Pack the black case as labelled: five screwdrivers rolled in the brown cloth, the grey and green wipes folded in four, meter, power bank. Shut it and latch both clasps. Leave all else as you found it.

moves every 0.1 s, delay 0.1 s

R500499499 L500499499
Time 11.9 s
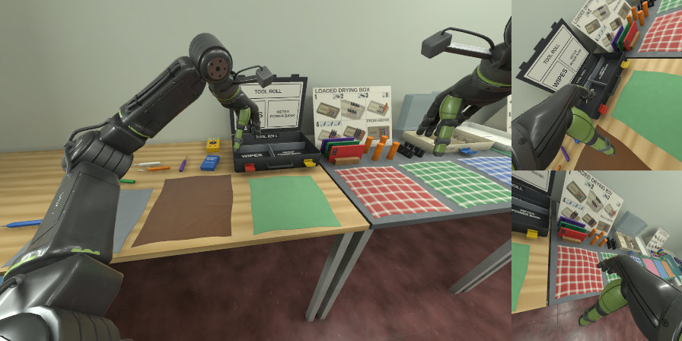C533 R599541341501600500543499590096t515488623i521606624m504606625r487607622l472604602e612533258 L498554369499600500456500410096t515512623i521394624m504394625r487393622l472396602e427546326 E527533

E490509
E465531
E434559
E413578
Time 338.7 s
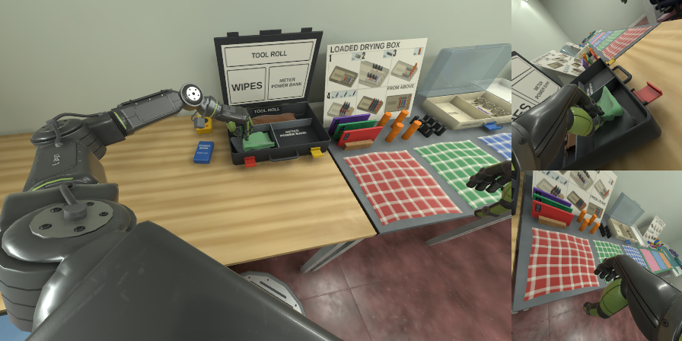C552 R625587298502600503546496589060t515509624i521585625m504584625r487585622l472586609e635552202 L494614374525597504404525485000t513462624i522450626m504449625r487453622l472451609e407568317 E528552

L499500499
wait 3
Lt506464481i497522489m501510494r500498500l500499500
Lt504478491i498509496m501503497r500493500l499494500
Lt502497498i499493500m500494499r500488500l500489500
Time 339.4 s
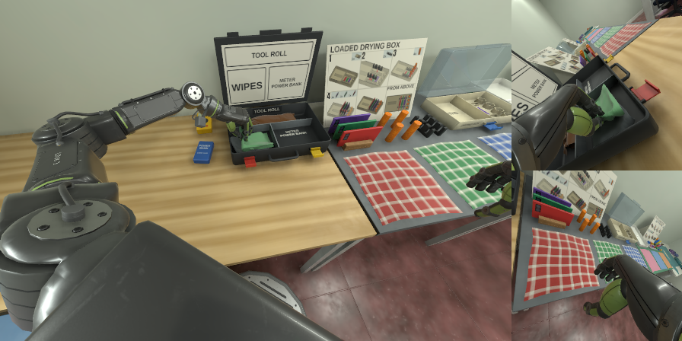C552 R625587298502600503546496589060t515509624i521585625m504584625r487585622l472586609e635552202 L494614374522597503404523485000t513462624i522450626m504449625r487453622l472451609e408568318 E528552

Lt502505500i500490500m500491500r500490500l500487501
Lt502507501i500490499m500492500r500492500l501493500
Lt501508502i500493499l501496500
Lt500503501i500498500m500498500
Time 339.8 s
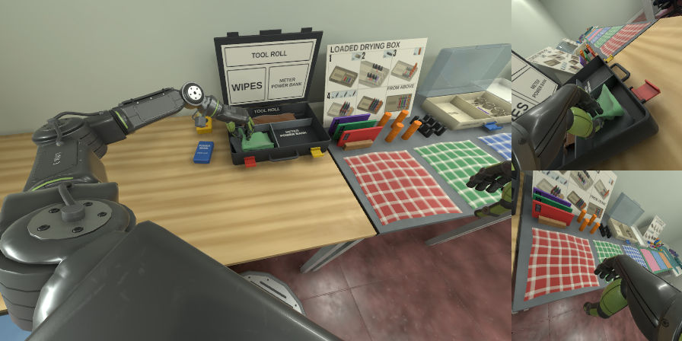C552 R625587298502600503546496589060t515509624i521585625m504584625r487585622l472586609e635552202 L494614374522597503404523485008t515464624i521441625m504441625r487442622l472439610e408568318 E528552

Li500501500l500498500
L499499499500500501500t500503499i500498500m500497500r500495500l500495500
Lt500503500i500497500
L498497499500499502500t500505500i500495500m500495500r500494500l500495500
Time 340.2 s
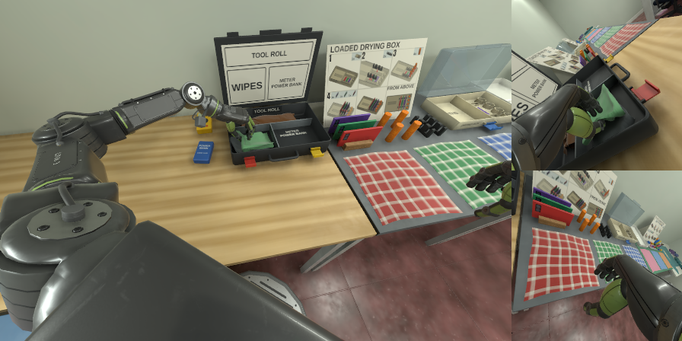C552 R625587298502600503546496589060t515509624i521585625m504584625r487585622l472586609e635552202 L493614374522598503404522485014t515468624i521439625m504438625r487439622l472436609e408568318 E528552

L496496498500499503500
L495494498t500503500i500497500m500497500l500497500
L493492498500499502500
L491490497500499502500t500502500i500498500m500498500r500498500l500498500
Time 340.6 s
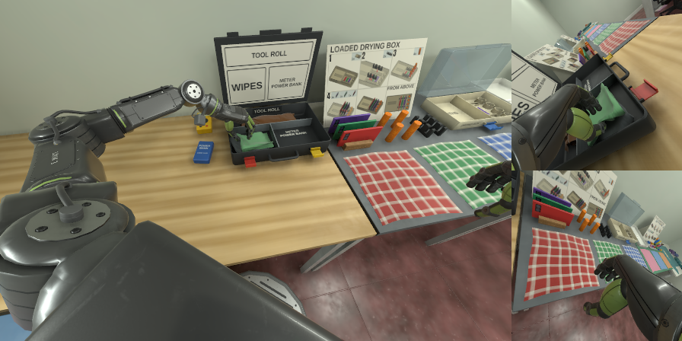C552 R625587298502600503546496589060t515509624i521585625m504584625r487585622l472586609e635552202 L492613374519598503403519484024t515472624i521434625m504434625r487433622l472432609e407566318 E528552

L490488497499500502500e495489498
L487485497499500502500t500504500i500497500m500496500r500496500l500496500e494488497
L483482498500499503500i500497500m500497500e492491494
L478480499501499504500t500507500i500493500m500493500r501493500l500493500
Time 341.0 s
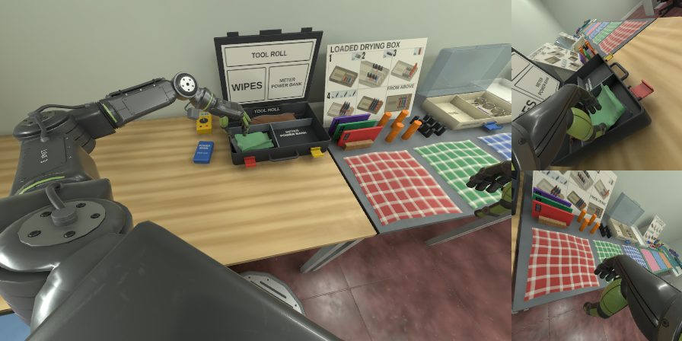C552 R625587298502600503546497589060t515509624i521585625m504584625r487585622l472586609e635552202 L487608373516599503403516483028t515475624i521432625m504431625r487431622l472429609e405562316 E528552

L471479502502499505500
L464481506503499507500t500510500i500490500m500490500r500490500l501492500
L458486511503499508500l500493500
L466492511502500506500
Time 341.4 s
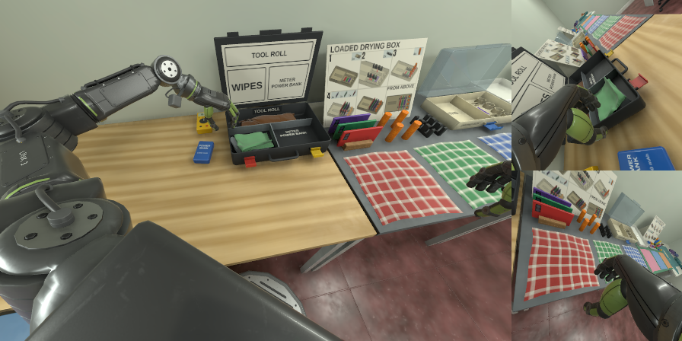C552 R625587298502600503546496589060t515509624i521585625m504584625r487585622l472586609e635552202 L475600374507600506402508482043t515482624i521424625m504423625r488423622l472422610e400558312 E528552

L484496505
hold
L500499499
hold
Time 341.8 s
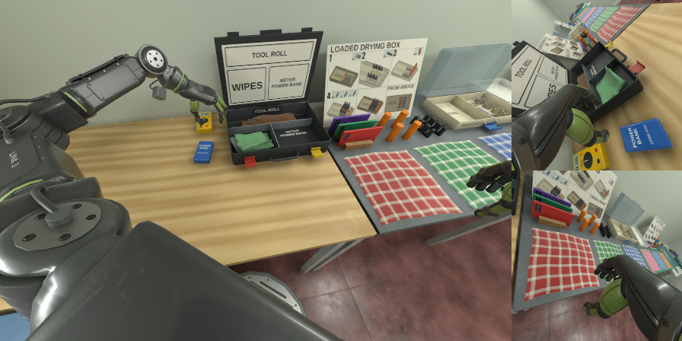C552 R625587298502600503546496589060t515509624i521585625m504584625r487585622l472586609e636552202 L465598377502600507402504482054t515487624i521419625m504418625r487418622l472417609e399557311 E528552

L497501505501500500500t500503500i500497500m500497500r500497500l500497500
L491504516503500501500
L486506523504500502500t500506500i500495500m500495500r500495500l500495500
L484506526504500502500
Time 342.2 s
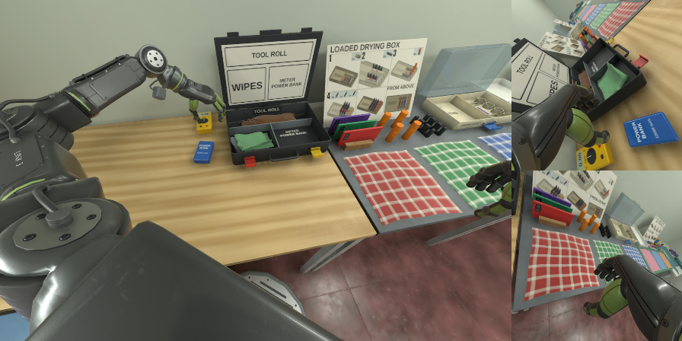C552 R625587298502600503546496589060t515509624i521585625m504584625r487585622l472586609e636552202 L463599382501599510402503482058t514490624i521416625m504416625r487415622l472414609e400558312 E528552

L485506526504500501500t501506500i500495500m500495500r500495500l501498500
L485506525504500501500i500496500l501497499
L485506524504500502500t500505500i500494500m500495500r500495500l500495498
L485505525504500502500t500504500
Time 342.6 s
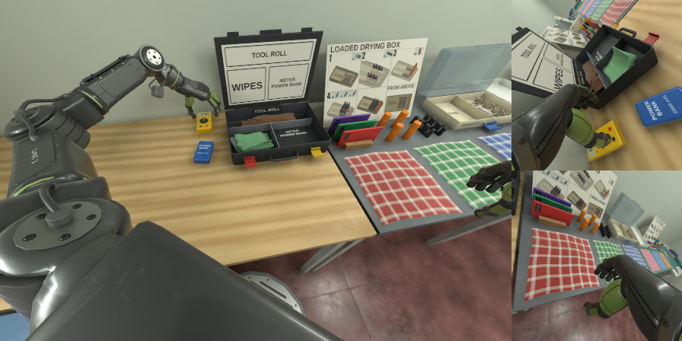C552 R625587298502600503546496589060t515509624i521585625m504584625r487585622l472586609e636552202 L455603394499599515402502482070t515496624i521411625m504411625r487410622l473410609e404560316 E528552

L486508524504500501500t500505500i500496500m500495500r500495500l500495498
L488514522504500501500t500503500m500497500
L491520518
L495525513501499501500e513506507
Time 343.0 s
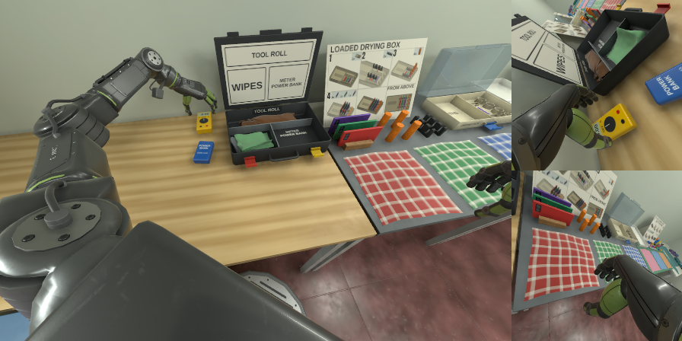C552 R625587298502600503546496589060t515509624i521585625m504584625r487585622l472586609e636552202 L450608405498598520402501482079t515501624i521406625m504406625r487405622l473405607e411563321 E528552

L498526507
L500524503
L500520500
L500514499
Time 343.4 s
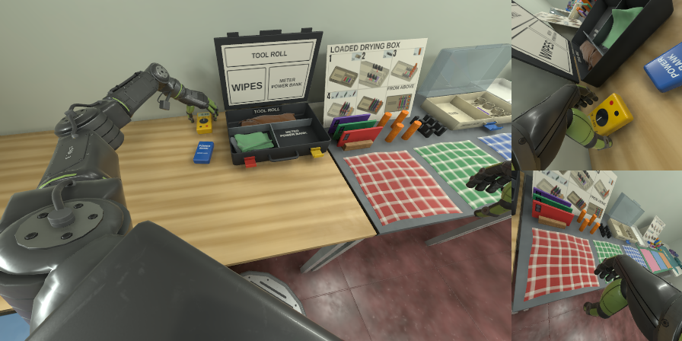C552 R625587298502600503546496589060t515509624i521585625m504584625r487585622l472586609e635552202 L449620408497598520402501482080t515501624i521406625m504406625r487405622l473404607e415566324 E528552

L500508499
hold
L500499499
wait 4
L501498498
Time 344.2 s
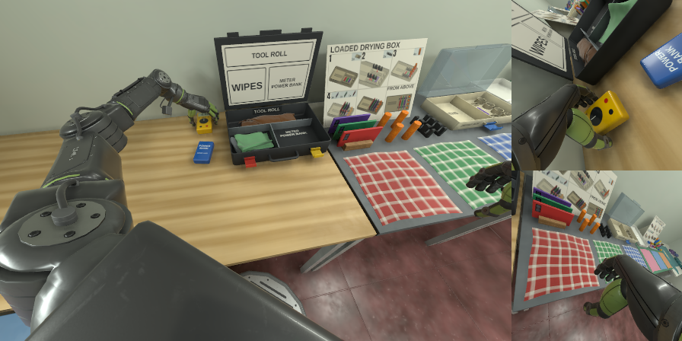C552 R625587298502600503546496589060t515509624i521585625m504584625r487585622l472586609e636552202 L448623408497598520402501482080t515501624i521406625m504406625r487405622l473404607e416568324 E528552

hold
hold
hold
L499498501t500497500i500502500m500501500r500504500l500504502
L499498502t500490501i500506501m500503500r500507500l500506502
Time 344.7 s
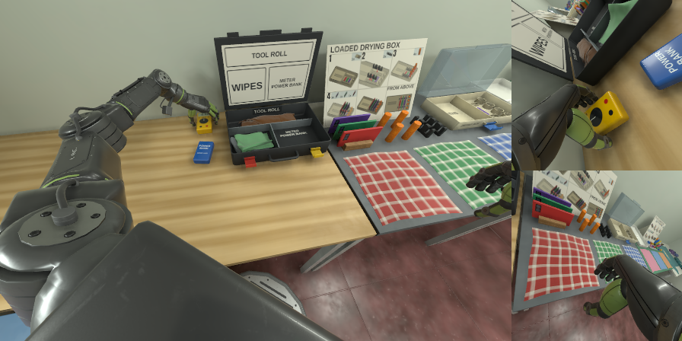C552 R625587298502600503546496589060t515509624i521585625m504584625r487585622l472586609e636552202 L449623408497598520402501482080t515501624i521406625m504406625r487405622l473404607e416568324 E528552

Lt500495500i500506500m500505500r500504500l500504502
L500499499t500496500i500505500m500505500r500504500l500505501
Lt500498499i500503499m500505500r500505500l500507501
Lt500497500i500505500m500505500
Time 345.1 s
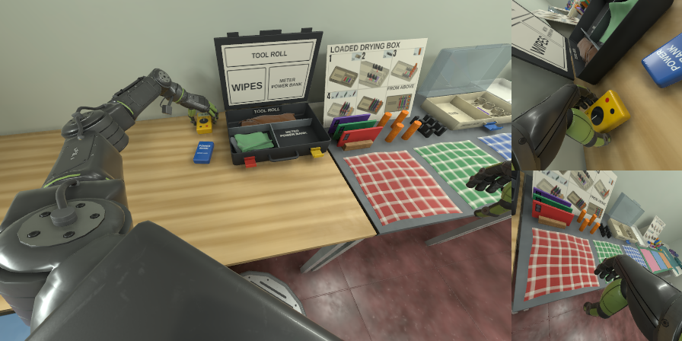C552 R625587298502600503546496589060t515509624i521585625m504584625r487585622l472586609e635552202 L448623409497598520402501482068t515494625i521413626m504410625r487410622l473410609e417568324 E528552

Lt500496500i500505500m500505500r500505500l500505500
Lt500495500i500506500m500505500r500505500l500504500
Lt500501500i500501500m500505500r500505500l500504500
Lt500501500m500505500r501500500l500504500
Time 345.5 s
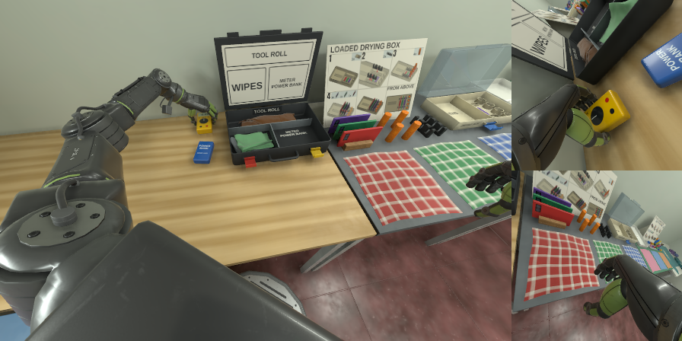C552 R625587298502600503546496589060t515509624i521585625m504584625r487585622l472586609e636552202 L448623409497598520402501482060t515491624i521417625m504416625r487416622l473418609e417568324 E528552

Lt500494500i500503500m500501500r500501500l500501500
Lt501482499i500508500m500501500r500501500
Lt501472496i499513499m500504499r500503499
Lt501472496i499514499m500506499r500504499
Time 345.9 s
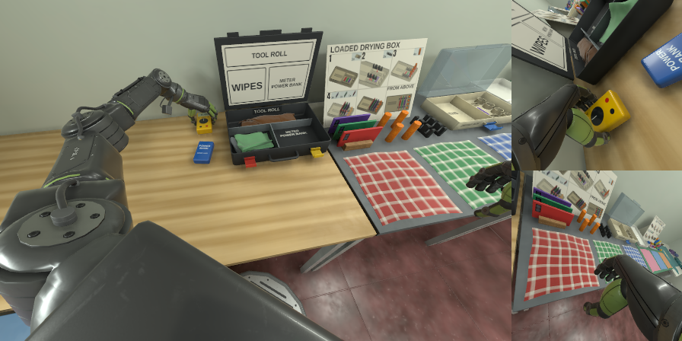C552 R625587298502600503546496589060t515509624i521585625m504584625r487585622l472586609e636552202 L448623409497598520402501482058t515490625i521418625m504417625r487417622l473421609e417568324 E528552

Lt501473496i499516498m501508499l500502500
Lm501509499
hold
hold
L500493499
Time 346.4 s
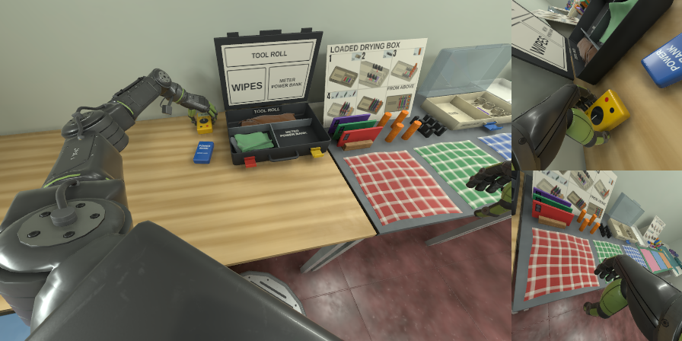C552 R625587298502600503546496589060t515509624i521585625m504584625r487585622l472586609e635552202 L448623409497598520402501482056t516489624i521418625m504418625r487418621l473422609e417568324 E528552

L500487498
L500480496
L501474494
L505472486t500473495i500516498r501504500
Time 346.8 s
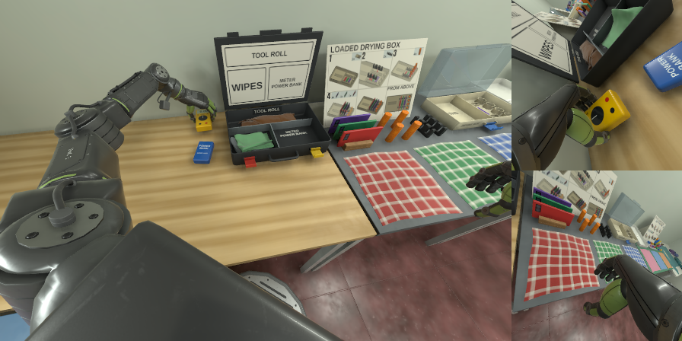C552 R625587298502600503546497589060t515509624i521585625m504584625r487585622l472586609e636552201 L448618408497598520402500482057t516490625i521418625m504418625r487418621l473422609e415567324 E528552

L509474476
L511479469
L513483466
L514484464
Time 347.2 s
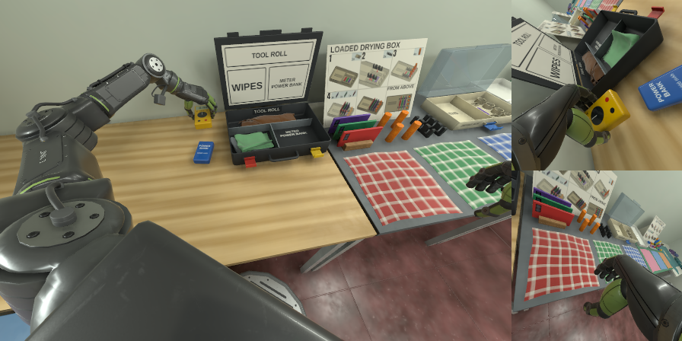C552 R625587298502600503546496589060t515509624i521585625m504584625r487585622l472586609e636552202 L453608397496598521402500481056t516489624i521418626m504418626r488418622l473422609e406562317 E528552

L515485464
L517486466
L520487469
L527489476
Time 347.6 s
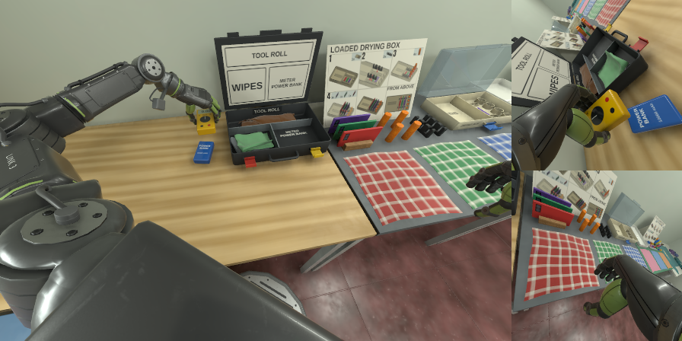C552 R625587298502600503546496589060t515509624i521585625m504584625r487585622l472586609e636552202 L460602383497598521402501481056t516489624i521418626m504418626r488418622l473422609e398558309 E528552

L533492484
L538495492t499473495m500508498e513505515
L539497497e517504519
L539497500e521507521
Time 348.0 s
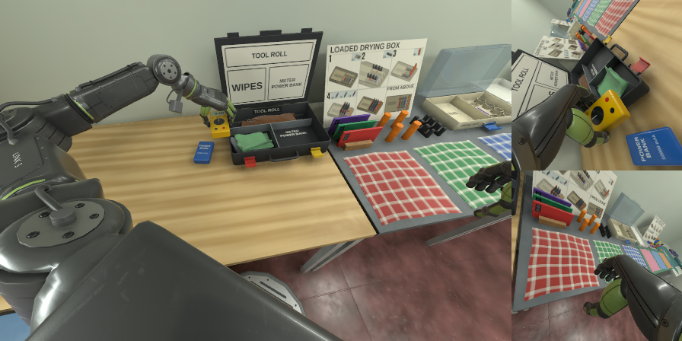C552 R625587298502600503546496589060t515509624i521585625m504584625r487585622l472586609e636552202 L475600377497598521402501481056t515489624i521418626m504418625r488418622l473422609e399558311 E528552

L539497500e523508521
L539498500
L539498501
L539498500
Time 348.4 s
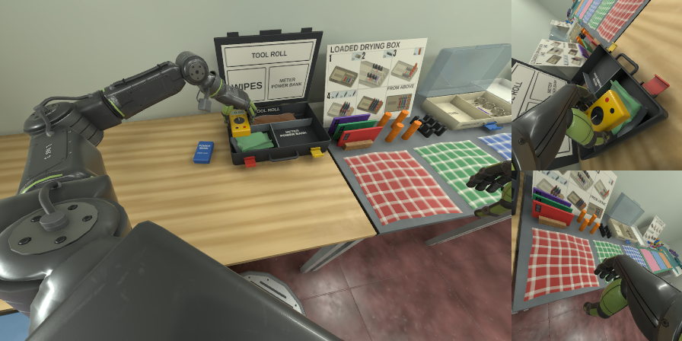C552 R625587298502600503546496589060t515509624i521585625m504584625r487585622l472586609e635552202 L492599378497598521402501481056t515489624i521418626m504418625r488418622l473422609e409561320 E528552

L538498500
L538498500
L539497500
L539497500
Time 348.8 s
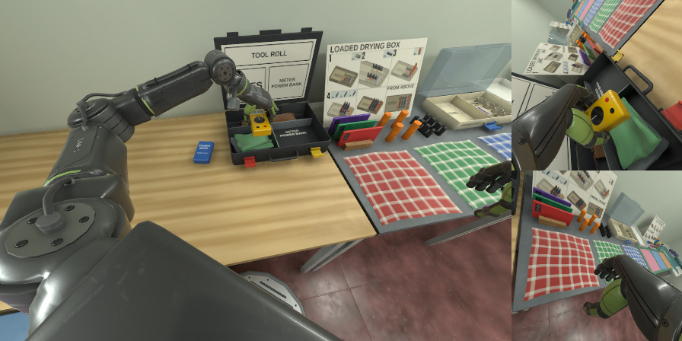C552 R625587298502600503546497589060t515509624i521585625m504584625r487585622l472586609e635552202 L509599378497598521402501481056t515489624i521418626m504418625r488418622l473422609e421564328 E528552

L538498500500501500500
L538498500
L538499501
L537503501
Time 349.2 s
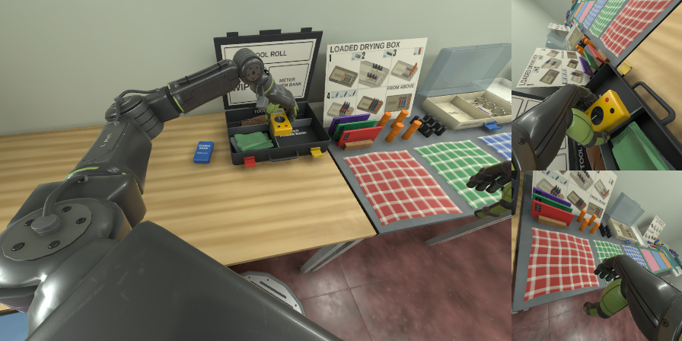C552 R625587298502600503546497589060t515509624i521585625m504584625r487585622l472586609e635552202 L527599379497598520402501482056t515489624i521418626m504418625r488418622l473422609e436565334 E528552

L533509500e529502505
L521516499e518504502
L509519499
L503518499
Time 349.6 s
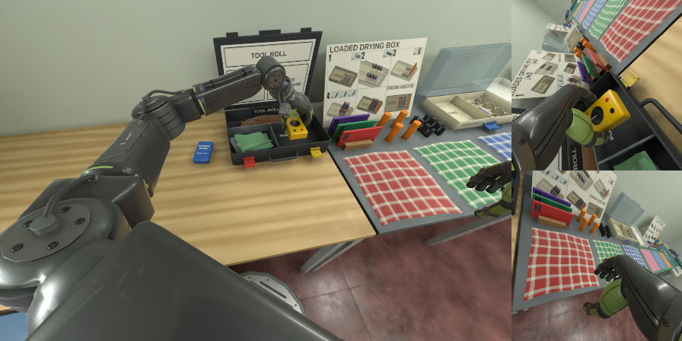C552 R625587298502600503546496589060t515509624i521585625m504584625r487585622l472586609e635552202 L538605380497598520402500482056t515489624i521418626m504418625r488418622l473422609e448566337 E528552

L501512499
L500506499
hold
hold
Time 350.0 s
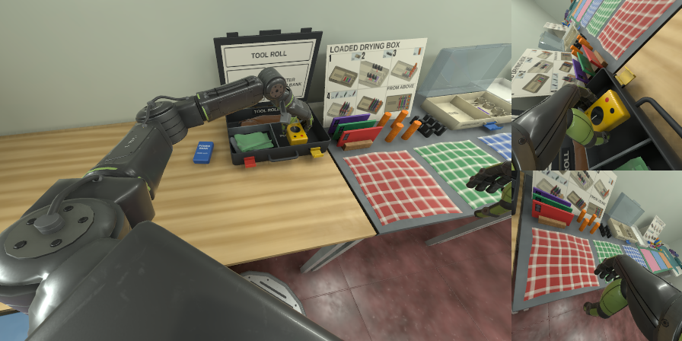C552 R625587298502600503546496589060t515509624i521585625m504584625r487585622l472586609e635552201 L540610379497598521402501482056t515489624i521418626m504418625r488418622l473422609e449569336 E528552

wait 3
L498498500
hold
L498498500
hold
hold
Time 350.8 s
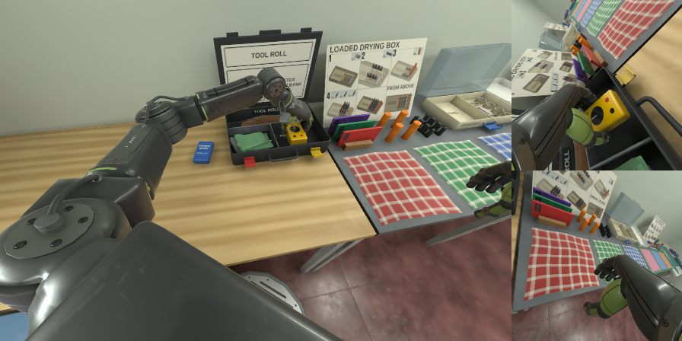C552 R625587298502600503546496589060t515509624i521585625m504584625r487585622l472586609e635552201 L539610380497598521402501482056t515489624i521418626m504418625r488418622l473422609e449569336 E528552

L498505499
L497512499
L497514499
L497514499
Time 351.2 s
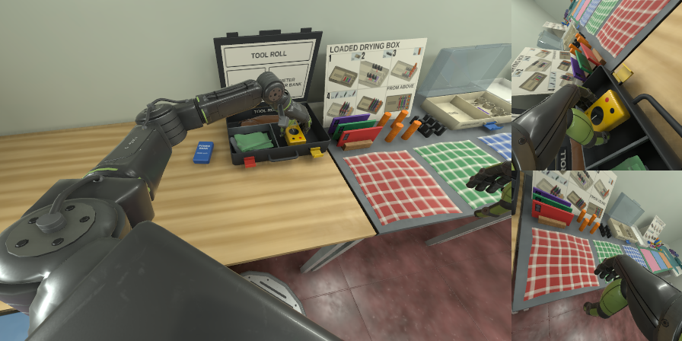C552 R625587298502600503546496589060t515509624i521585625m504584625r487585622l472586609e635552202 L539614380497598521402501482056t515489624i521418626m504418625r488418622l473422609e448571336 E528552

L498514499500499500500
L499514499
L499511499
L499508499
